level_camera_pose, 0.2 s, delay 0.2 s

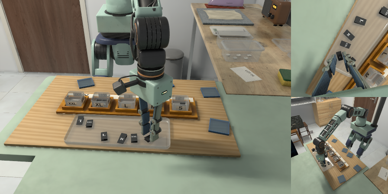R 12 449 494, 0 100 1, -66 -1 75, 25. Base. Camera 492, 0 56 83, 100 0 0
R503612374500600501434499575025 B500500500

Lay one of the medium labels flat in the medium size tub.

R503614373500600501434500575025
